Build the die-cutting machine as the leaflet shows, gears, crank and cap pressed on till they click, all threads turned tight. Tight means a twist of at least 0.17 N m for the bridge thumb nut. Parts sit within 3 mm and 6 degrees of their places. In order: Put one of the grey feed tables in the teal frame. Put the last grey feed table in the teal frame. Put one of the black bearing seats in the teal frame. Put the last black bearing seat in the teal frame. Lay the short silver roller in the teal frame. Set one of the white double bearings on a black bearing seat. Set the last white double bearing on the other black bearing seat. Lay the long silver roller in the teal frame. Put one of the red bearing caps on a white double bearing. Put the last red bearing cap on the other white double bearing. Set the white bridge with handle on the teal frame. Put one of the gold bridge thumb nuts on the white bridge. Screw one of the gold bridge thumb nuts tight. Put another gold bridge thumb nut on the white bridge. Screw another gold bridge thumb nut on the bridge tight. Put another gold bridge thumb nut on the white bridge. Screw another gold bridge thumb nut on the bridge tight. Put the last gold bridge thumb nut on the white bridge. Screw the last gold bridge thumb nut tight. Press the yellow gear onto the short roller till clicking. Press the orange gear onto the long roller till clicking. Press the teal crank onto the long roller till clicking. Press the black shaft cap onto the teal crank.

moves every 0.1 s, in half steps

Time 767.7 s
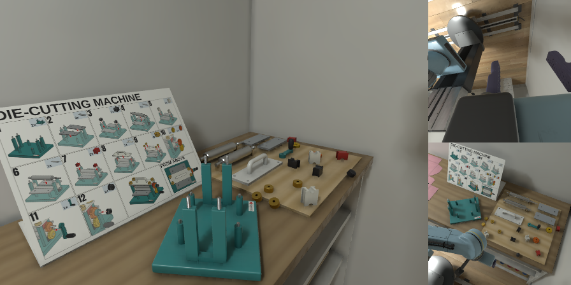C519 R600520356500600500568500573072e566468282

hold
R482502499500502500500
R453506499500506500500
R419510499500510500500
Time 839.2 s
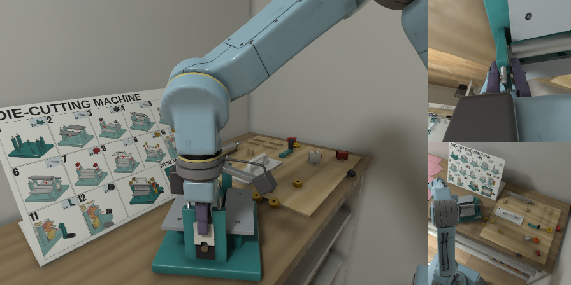C519 R493563329499600500512500599019e563471339

R500506500
R500506500e497504509
hold
R500504500
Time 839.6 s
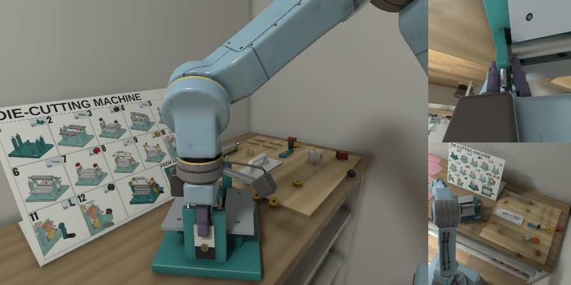C519 R493564329499600500512500599019e563472340

R500504500
hold
hold
R500500500
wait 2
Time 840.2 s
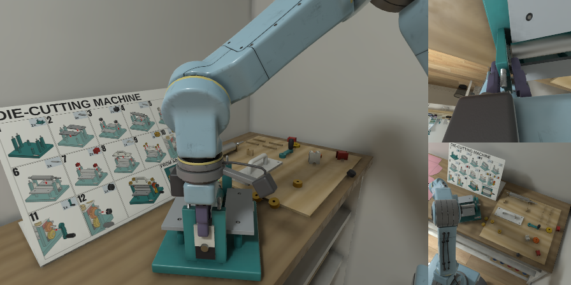C519 R493564329499600500512500599018e563472340

hold
R500500500500500500510
R500500500500500500507
hold
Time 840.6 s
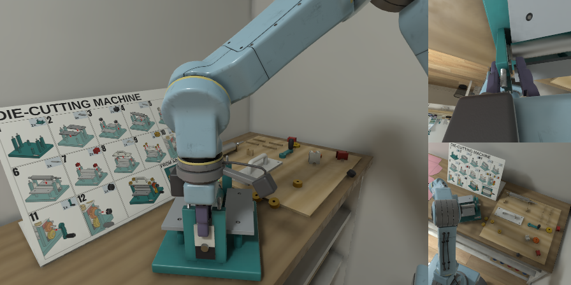C519 R493564329500600500512500599026e563472340

hold
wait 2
R500484497
R499464496
R501442499
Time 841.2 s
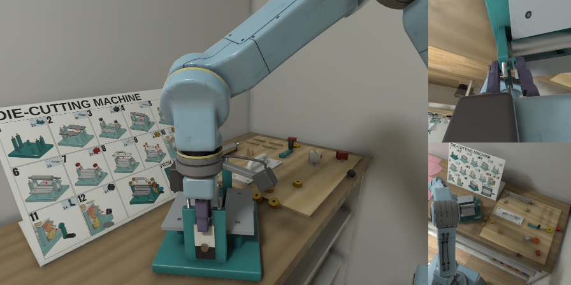C519 R493560329499600500512500599026e565471339

R504430504
R519430524
R537440545500502500500
R557464570
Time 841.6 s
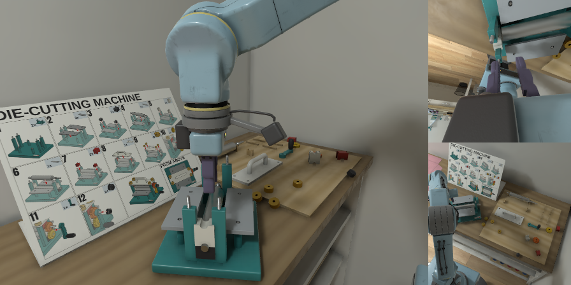C519 R497545334499600500513500599026e574466335

R574488587499502499504
R581506597
R583514598
R581518597501502499500
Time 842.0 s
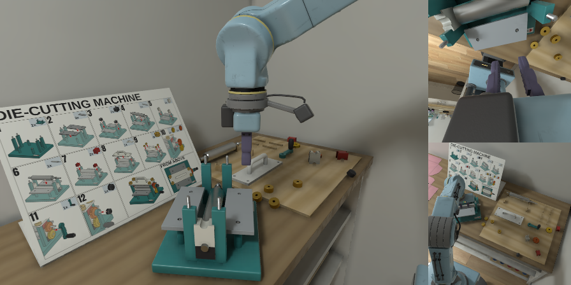C519 R514545355499600499514501599030e587462334

R581518597
R581518597
R583518598e533502524
R583518598501502501500
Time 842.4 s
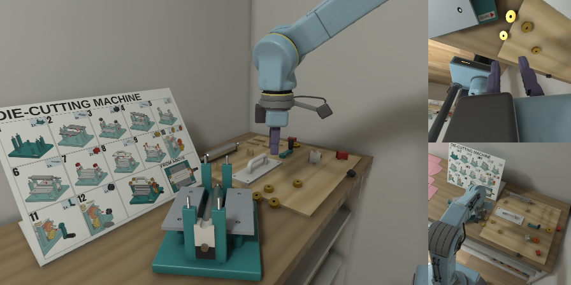C519 R532549376500600500514500599030e594462337

R583518598
R581518600
R581518600501502499500
R581518597
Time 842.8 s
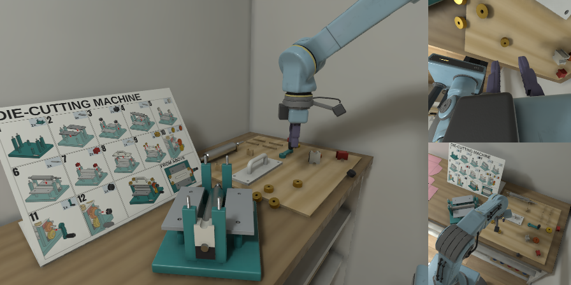C519 R550553399499600500516500599030e599464346

R580518596500502500500
R580520596
R579520594500502500500
R573522586e533530558
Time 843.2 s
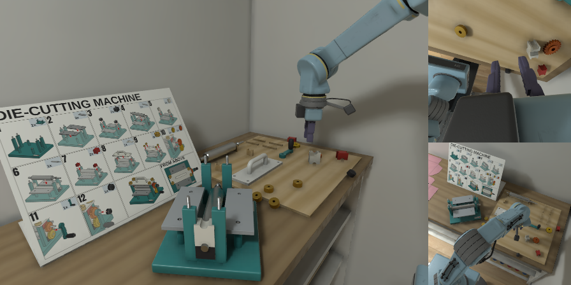C519 R568558420499600500517501599030e605469358

R563528576e532530553
R544534552e520526542
R523534528
R510520513
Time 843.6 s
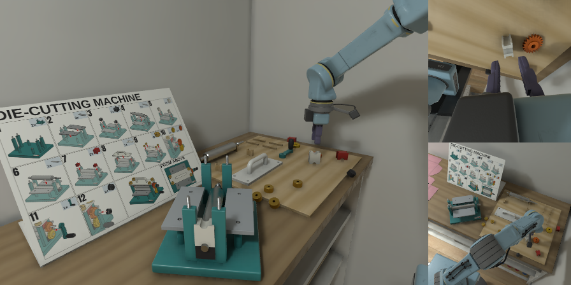C519 R578564432499600500517500599030e610475368

hold
hold
hold
hold
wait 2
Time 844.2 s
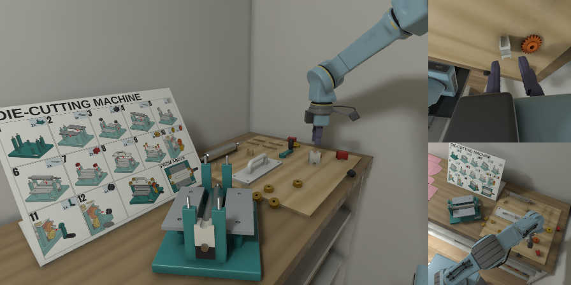C519 R578565433499600500517500599030e610475368

R500518500500502500500
R500536500
R499542501
R500536500
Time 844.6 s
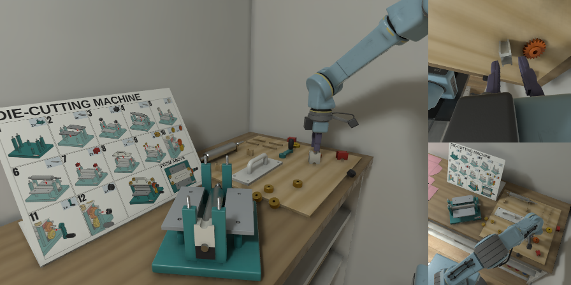C519 R578571433499600500518500598030e610477371

R500526500
R500518503
R500510503501500499500
hold
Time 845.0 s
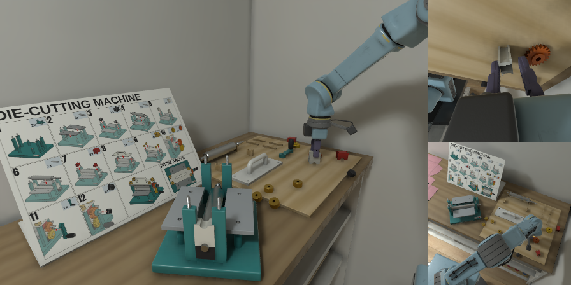C519 R578576433500600500518500598030e609479373

hold
R500500500500500500485
hold
hold
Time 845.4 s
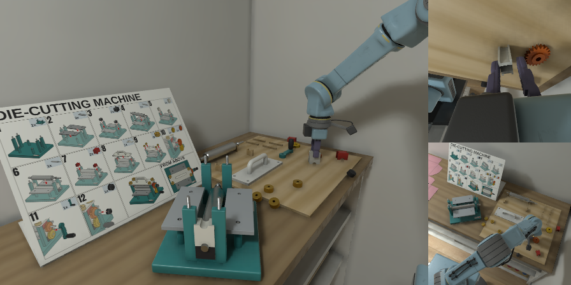C519 R578576433500600500518500598022e609479373

hold
hold
hold
R500500500500500500494
hold
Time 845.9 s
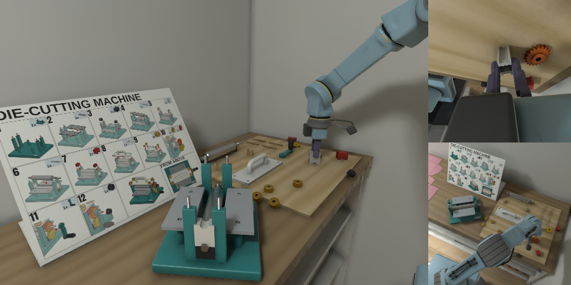C519 R578576433500600500518500598019e609479373

hold
hold
hold
R494480497
R484460490
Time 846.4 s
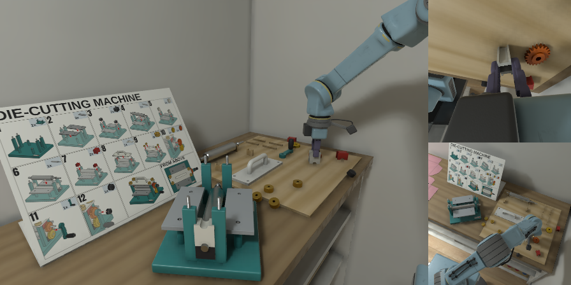C519 R578574433500600500518500598019e609478372

R462448471
R439446454
R423448441500498500500
R415452436
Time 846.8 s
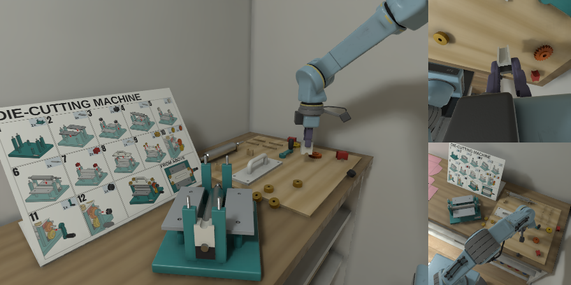C519 R566563424500600501517499598019e604472363

R412454433500498500500
R412454433
R412456433497498500500e474486469
R412456436e476490473
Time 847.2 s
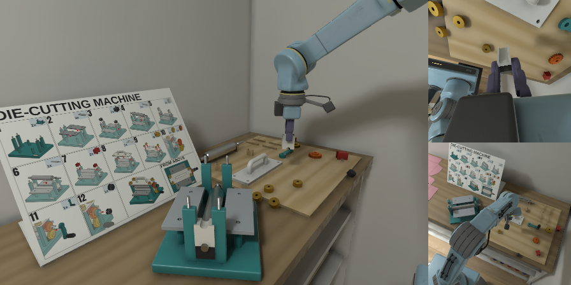C519 R546552408500600500516500599019e597467354

R412456436500498500500e471492472
R410456431e469494475
R412456433500498500500
R410456434
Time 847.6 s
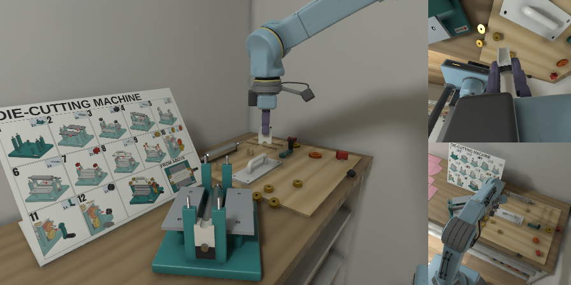C519 R529544395500600501515499599019e590466348

R412456433500498500500
R415460436
R416472437499498501500
R422490443
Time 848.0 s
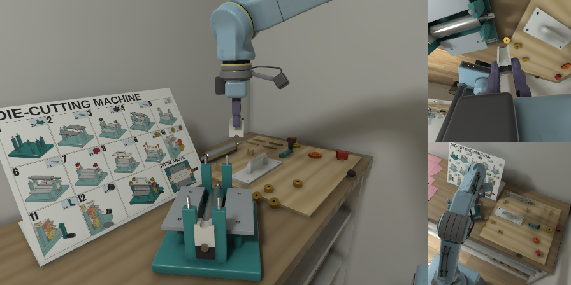C519 R508534379500600501514499599019e581467346

R440516455500498500500
R460540469500498500500
R480550486
R494548494
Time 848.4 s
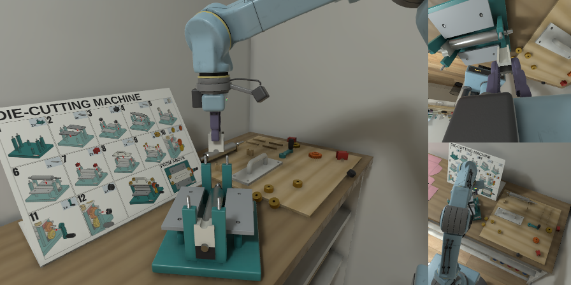C519 R498541371500600500512500599019e574470348

R501528499
R500508500
hold
R500500500
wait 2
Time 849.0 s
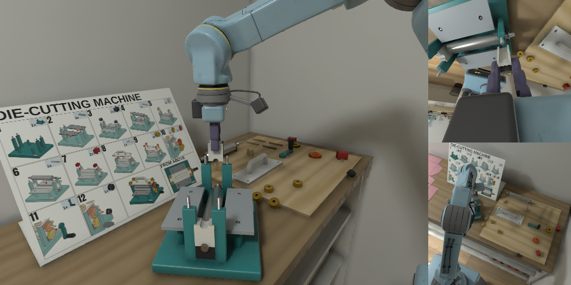C519 R498545371500600500513500599019e573471348

hold
R500502500
R500506500
R500510500500502500500
R499510501
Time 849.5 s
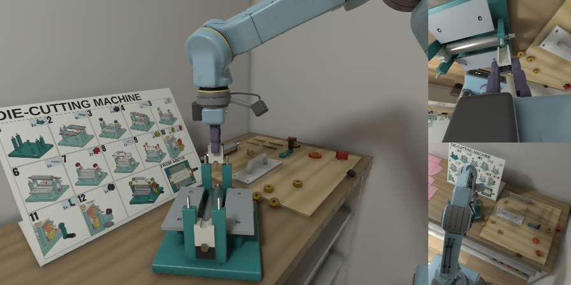C519 R498546371500600500513500599019e573471349

R499510501
R500508500
R501506499
R500506500
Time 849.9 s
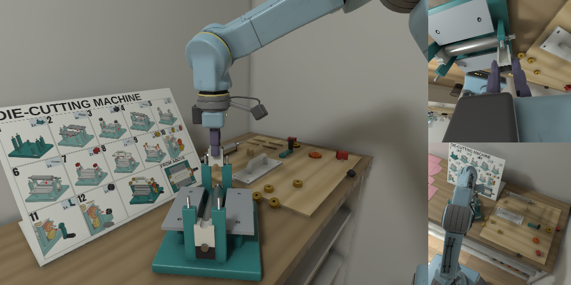C519 R498548371500600500513500599019e573471349

R500506500
R500508500
R500508500e501504510
R500508500
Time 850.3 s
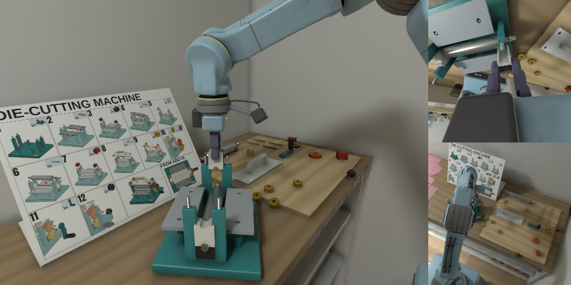C519 R498550371500600500513500599019e572472350

R501510501
R500510500
R500510500
R500512500
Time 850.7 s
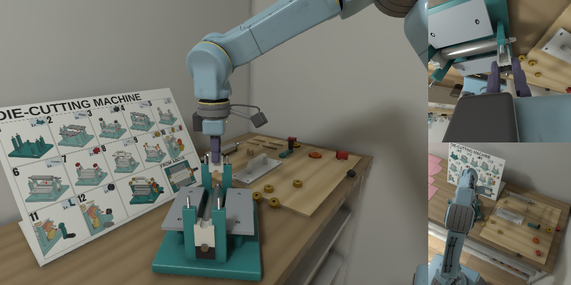C519 R498552371500600500513500599019e572472351

R500512500
R500510500
R500510500
R500510500
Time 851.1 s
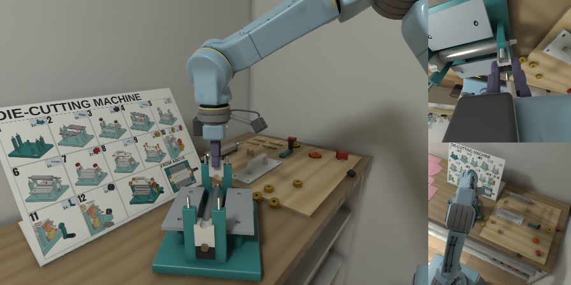C519 R498555371500600500513500599019e572473352

R500510500
R500510500
R500512500
R500512500
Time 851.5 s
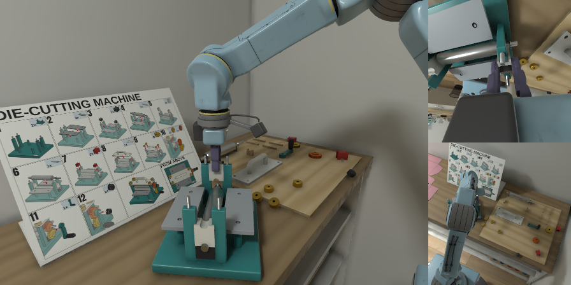C519 R498557371500600500513500599019e571474352

R500510500
R500510500
R500510500
R500510500
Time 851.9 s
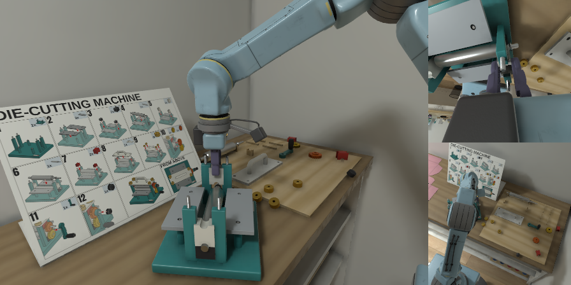C519 R498559371500600500513500599019e570474353

R500510500
R500512500
R500510500
R500510500
